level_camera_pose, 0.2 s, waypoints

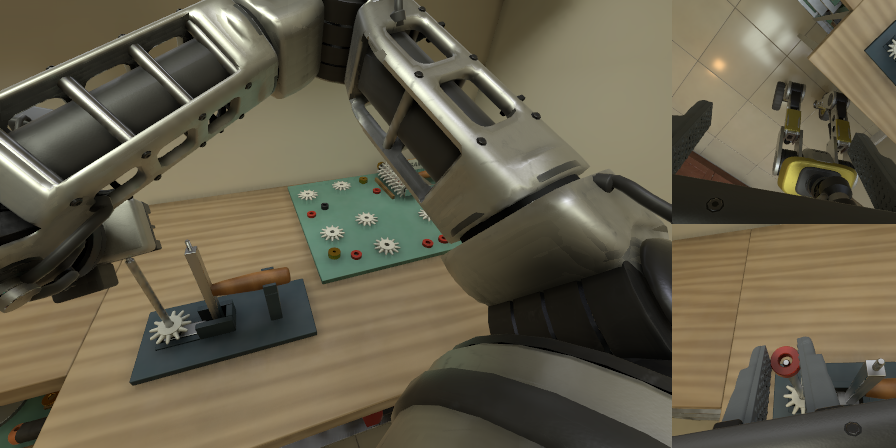R -255 206 237, -36 62 70, 89 0 46, 23. L -396 -29 -27, 0 100 0, 70 0 72, 110. Base. Head -46 37. Camera 1271, 0 60 80, 100 0 0
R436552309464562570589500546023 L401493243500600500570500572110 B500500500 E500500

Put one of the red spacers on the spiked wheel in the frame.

R436556309464562570589500546015
